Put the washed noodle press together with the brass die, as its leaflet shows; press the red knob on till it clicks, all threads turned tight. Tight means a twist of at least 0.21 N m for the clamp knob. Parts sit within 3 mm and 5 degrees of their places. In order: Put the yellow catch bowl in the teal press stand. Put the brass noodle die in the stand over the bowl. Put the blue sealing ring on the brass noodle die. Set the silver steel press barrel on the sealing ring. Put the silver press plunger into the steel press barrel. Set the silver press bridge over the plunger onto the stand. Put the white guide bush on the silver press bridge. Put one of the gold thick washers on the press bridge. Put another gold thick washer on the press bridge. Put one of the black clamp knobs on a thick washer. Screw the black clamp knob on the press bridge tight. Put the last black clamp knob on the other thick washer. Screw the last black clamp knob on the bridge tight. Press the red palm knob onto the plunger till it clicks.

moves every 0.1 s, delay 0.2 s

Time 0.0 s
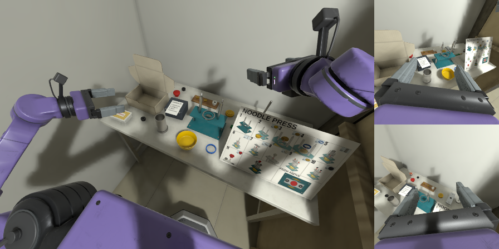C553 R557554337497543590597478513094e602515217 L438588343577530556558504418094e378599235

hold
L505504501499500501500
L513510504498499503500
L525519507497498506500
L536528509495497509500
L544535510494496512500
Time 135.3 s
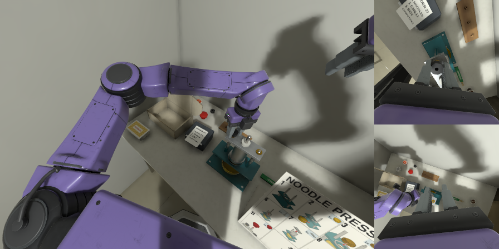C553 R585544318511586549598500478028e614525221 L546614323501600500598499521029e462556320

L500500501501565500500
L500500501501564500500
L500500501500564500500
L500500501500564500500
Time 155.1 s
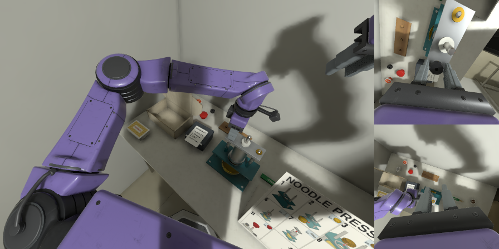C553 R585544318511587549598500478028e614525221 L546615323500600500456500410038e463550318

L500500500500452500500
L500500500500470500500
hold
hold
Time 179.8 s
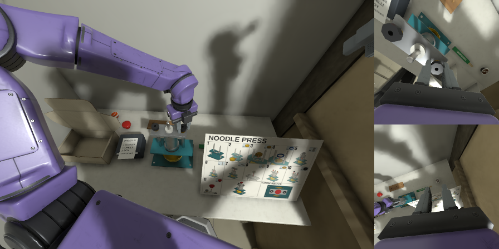C553 R585533318512587549597500477028e610522223 L497614329499600500593500537029e431518296

L500500500499568500500
L500500500499568500500
L500500500499569501500
L500500500499569501500e495508506
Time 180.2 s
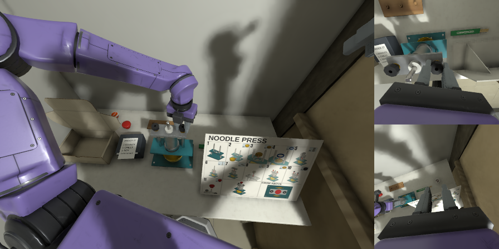C553 R585533318512587549597500477028e610522223 L496614329500600501590501457029e427522300

L500500500499569501500
L501500500499568501500
L501500500499568501500
L501500500499568500500e497506505
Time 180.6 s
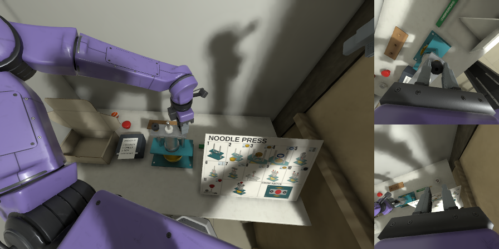C553 R585533318512587549597500477028e610522223 L496614329500600501530501404029e424525302

L501500500499568500500
L501500500499569500500
L501500500499569500500
L500500500499568501500
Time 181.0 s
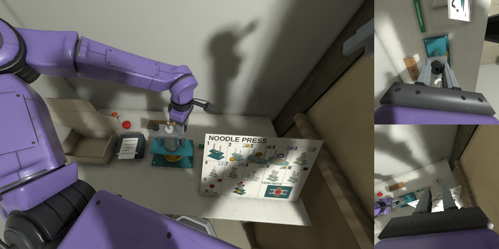C553 R585533318512587549597500477028e611522223 L497614329500600501451500413029e423528304

L500500500499568501500
L500500500499567501500e500503502
L500500500499559501500
L500500500500548501500
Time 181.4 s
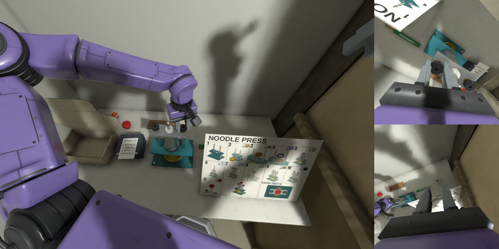C553 R585533318512587549597500477028e611522223 L497614329500600500406500467029e421530305

L500500500500529501500
L500500500500514501500
hold
hold
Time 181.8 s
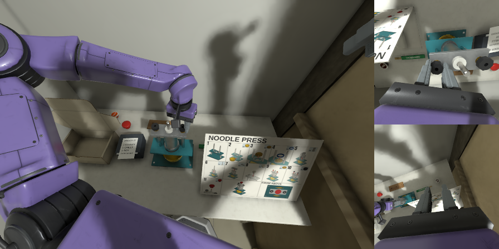C553 R585533318512587549597500477028e610522223 L497614329500600500407500537029e421531306

hold
L500500500500500501510
L500500500500500501509
hold
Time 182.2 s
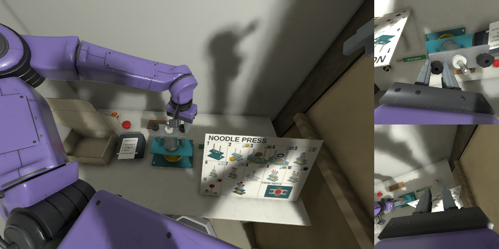C553 R585533318512587549597500477028e610522223 L497614329500600500408500540029e421531306

L500500499500500500500
L500500499500493500500
L500500500500481500500
L500500500500466500500
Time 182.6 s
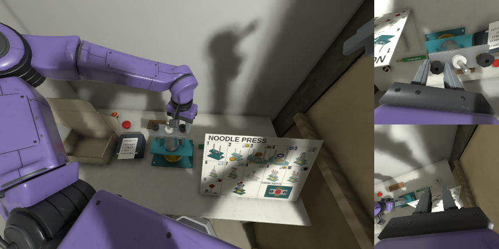C553 R585533318512587549597500477028e610522223 L496614329499600500408499540038e421531306

L500500500500451500500
L500500500500442500500e502494497
L500499500500437500500
L500499500501436500500
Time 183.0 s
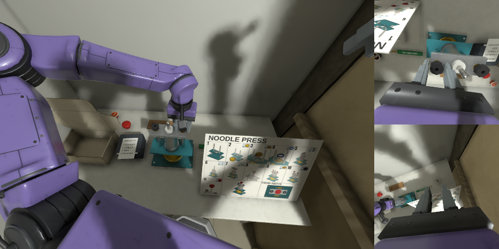C553 R585533318512587549597500477028e610522223 L497614329499600500400499507038e421531306

L500500499501435500500
L500500499501436500500
L500500500500436500500e504493495
L500500500500436500500
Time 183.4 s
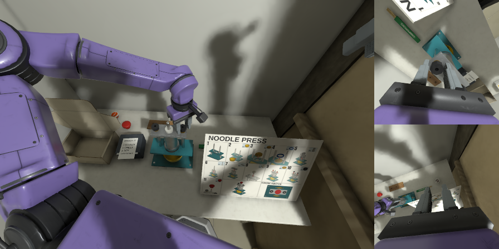C553 R585533318512587549597500477028e610522223 L497614329499600500417500444038e422529305

L500500500500435500500
L500500500501435500500
L500500500501435500500
L499500500501436500500e506491494
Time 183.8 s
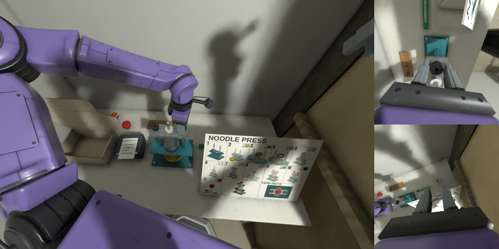C553 R585533318512587549597500477028e610522223 L497614328499600500489500401038e424527303

L500499500500436500500
L500499500500436500500
L500500500500436500500
L500500500501436500500e509490491
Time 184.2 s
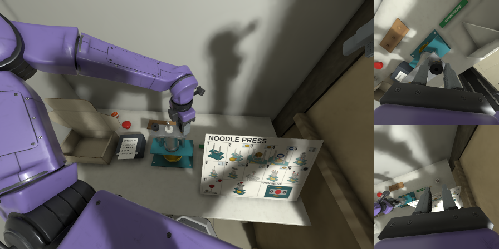C553 R585533318512587549597500477028e610522223 L497614329499600500562500422038e426524301

L500500500501436501500
L500500500500435500500
L500500500500435500500
L500500500500436500500e512489490
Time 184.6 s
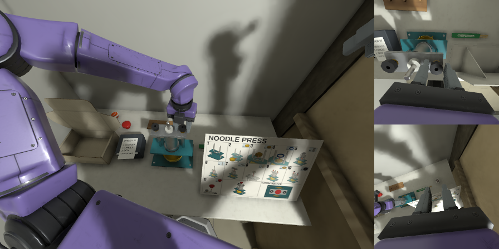C553 R585533318512587549597500477028e610522223 L497614329499600500599501487038e429521299

L499500500500436501500
L500499500501441500500
L500499499501449500500
L500500499500464500500
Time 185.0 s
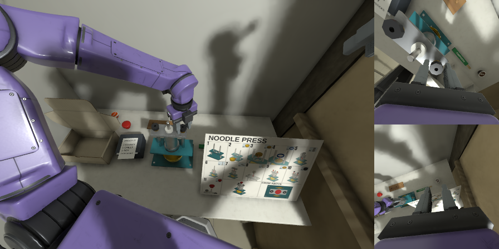C553 R585533318512587549597500477028e610522223 L497614329499600500580501560038e432517295

L500500500500480500500
hold
hold
L500500500500500500462
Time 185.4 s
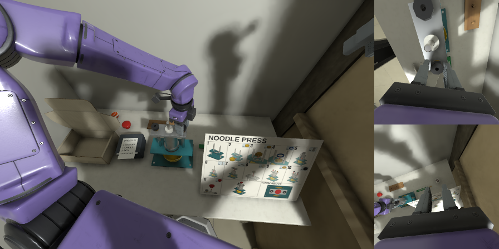C553 R585533318512587549597500477028e610522223 L497614329500600500541500591038e435515293

hold
hold
L500500500
hold
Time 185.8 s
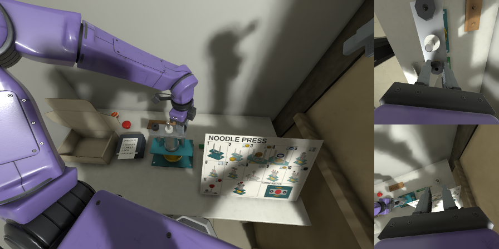C553 R585533318512587549597500477028e610522223 L497614329500600500540500592029e435515293

hold
L500500500500513500500
L500500500500527500500
L500500500500545500500e491507508
L500500500500556500500
L500500500499563500500
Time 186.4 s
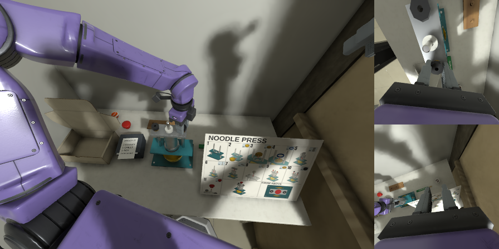C553 R585533318512587549597500477028e610522223 L496614329499600500551500586029e434515294

L500500500499566500500
L500500500499566500500e490511510
L500500500499566500500
L500500500499566500500
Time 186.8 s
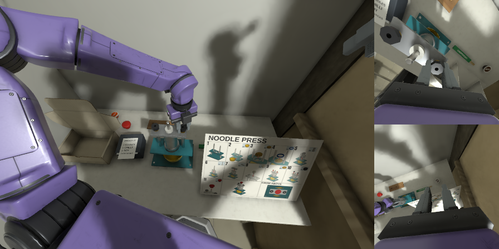C553 R585533318512587549597500477028e610522223 L496614329499600500595500532029e430519297

L500500500499566500500
L500500500499566500500e494509507
L500500500499566500500
L500500500499566501500
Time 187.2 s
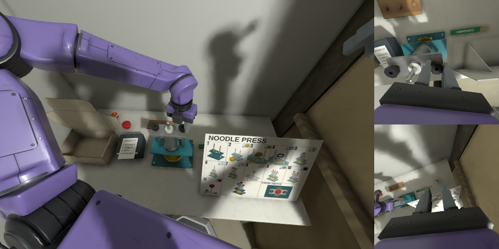C553 R585533318512587549597500477028e610522223 L496614329500600500589501455029e426523300

L501500500499566501500
L501500500499566501500
L501500500499566500500e497506504
L501500500499566500500
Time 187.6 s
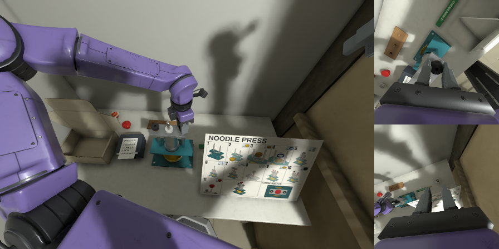C553 R585533318512587549597500477028e610522223 L496614329500600500530500405029e424526302

L501500500499566500500
L501500500499566500500
L501500500499566500500
L501500500499566500500
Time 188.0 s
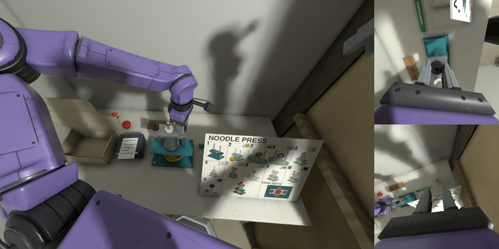C553 R585533318512587549597500477028e610522223 L496614329500600501453500412029e423528304

L501500500499567500500e499503503
L500500499499567500500
L500500499499565501500
L500500499499557501500
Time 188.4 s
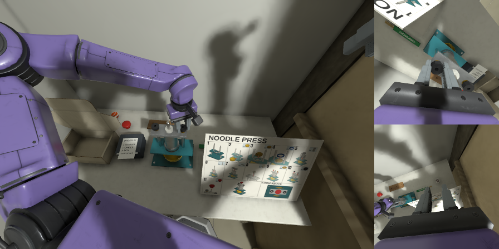C553 R585533318512587549597500477028e611522223 L497614329500600500404500472029e421530305

L500500499499546501500
L500500499500528501500
L500500500500513501500
hold
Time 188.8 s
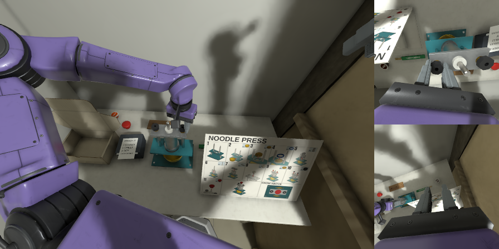C553 R585533318512587549597500477028e610522223 L497615328500600500409500541029e420532306

hold
hold
L500500500500500501510
L500500500500500501509
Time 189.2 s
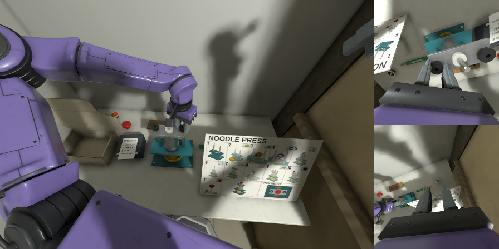C553 R585533318512587549597500477028e610522223 L497615329500600500414500551029e420532306

hold
hold
L500500499500498500500
L500500499500487500500
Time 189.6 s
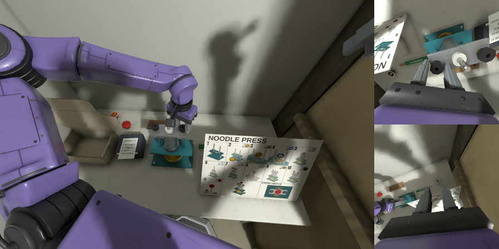C553 R585533318512587549597500477028e610522223 L497615329500600500414500551039e421532306

L500500500500472500500
L500500500500454500500
L500500500500441500500e503495497
L500500500500434500500
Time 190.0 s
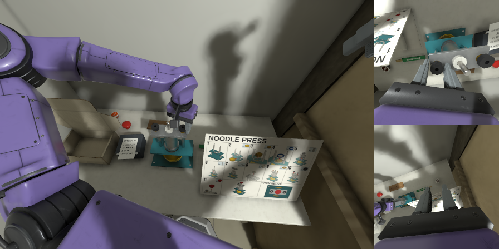C553 R585533318512587549597500477028e610522223 L497615329500600500406500533038e421532306

L500499500501431500500
L500499500501431500500
L500500500501431500500e504493496
L500500500500431500500
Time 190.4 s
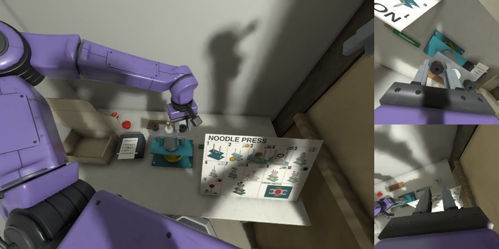C553 R585533318512587549597500477028e610522223 L497614329499600500410500457038e422530305

L500500500500430500500
L500500500500430500500
L500500499501430500500e505492494
L500500500501431500500
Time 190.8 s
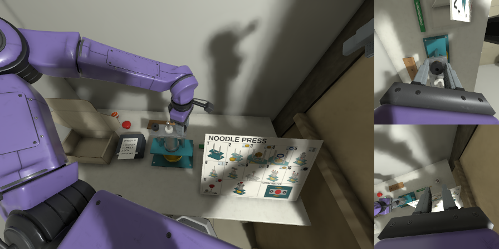C553 R585533318512587549597500477028e610522223 L497615329499600500461500408038e423528304

L500500500501431500500
L500500500500431500500
L500499500501431500500e508490493
L499499500501431500500
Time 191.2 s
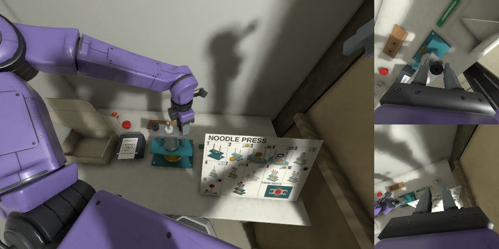C553 R585533318512587549597500477028e610522223 L497615329499600500552500415038e425525302

L500500499501430500500
L500500499500430500500e510489491
L500500500500430500500
L500500501500431500500
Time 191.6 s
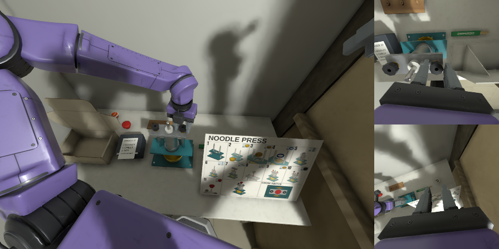C553 R585533318512587549597500477028e610522223 L497615328499600500598501481038e427522300

L500500500500431500500
L500500500500431500500e514487488
L500499500501431500500
L500499500501431501500
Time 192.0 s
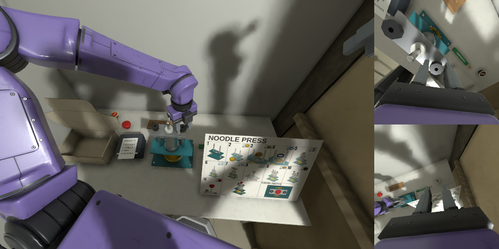C553 R585533318512587549597500477028e610522223 L497615329500600500580500560038e431519297

L500500499500432501500
L500500500500440500500
L499500500500452500500
L499500500500470500500
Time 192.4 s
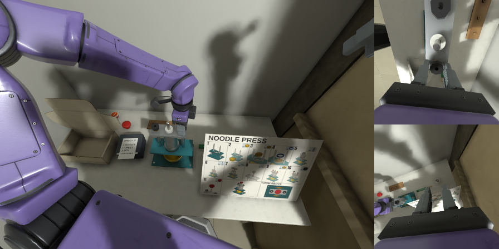C553 R585533318512587549597500477028e610522223 L497615329499600500510500600038e437514292

hold
L500500500
L500500500500500500462
hold
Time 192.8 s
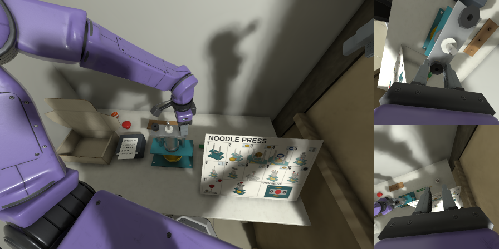C553 R585533318512587549597500477028e610522223 L496615328499600500475500597038e440512289

L500500500
hold
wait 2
L500500500500513500500
L500500500500528500500e493504505
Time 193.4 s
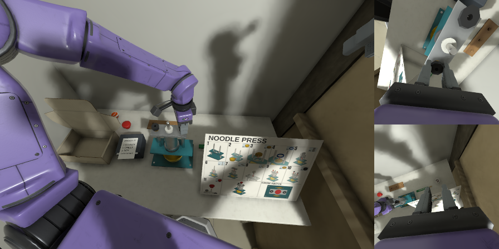C553 R585533318512587549597500477028e610522223 L496615329499600500475500597029e440512289

L500500500500547500500
L500500500500558500500
L500500500499565500500
L500500500499568500500e485512513
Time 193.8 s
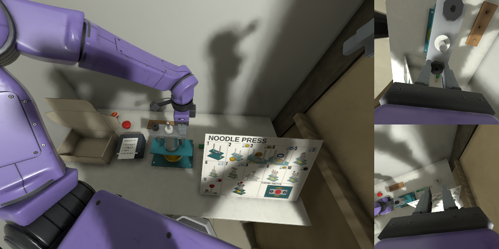C553 R585533318512587549597500477028e610522223 L496615329499600500502500600029e438513291

L500500500499569500500
L500500500499568500500
L500500500499568500500
L500500500499568500500e490511510
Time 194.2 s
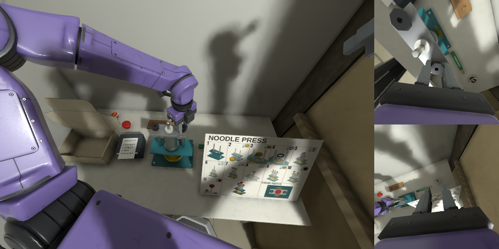C553 R585533318512587549597500477028e610522223 L496614329499600501580500560029e432517296

L500500500499569500500
L500500500499569501500
L500500500499569501500
L500500500499568501500
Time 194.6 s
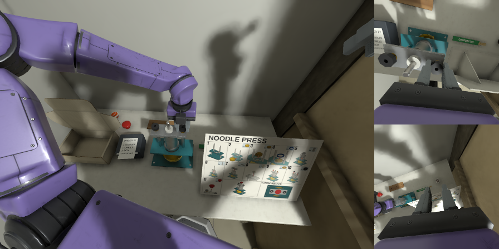C553 R585533318512587549597500477028e610522223 L496615329500600501598500482029e428521299

L500500500499568501500e496508506
L500500500499568501500
L500500500499569501500
L500500500499569501500
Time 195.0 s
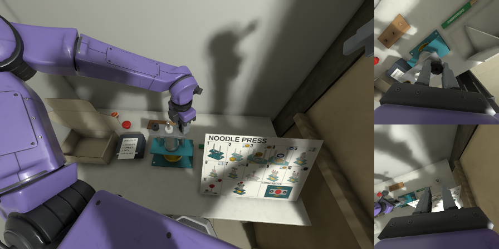C553 R585533318512587549597500477028e610522223 L497615329500600501554501416029e425525302

L500500500499569501500
L500500500499568501500e499504504
L500500500499568501500
L500500500499569501500
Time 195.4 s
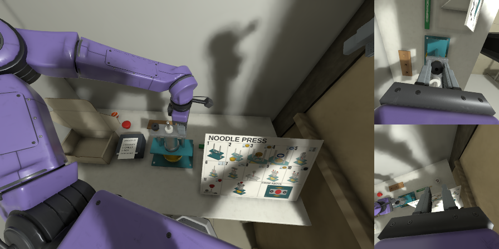C553 R585533318512587549597500477028e610522223 L496615329500600500474500403029e423528304

L500500500499569501500
L500500500499569501500
L500500500499568501500
L500500500499567501500e500502502
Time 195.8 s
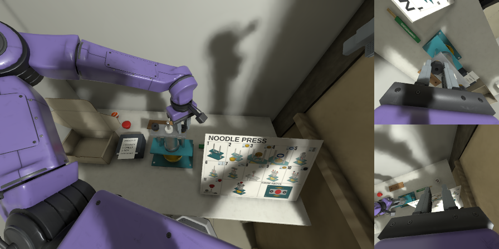C553 R585533318512587549597500477028e610522223 L496615329500600500412500453029e421530305

L500500500500559501500
L500500500500548501500
L500500500500530501500
hold
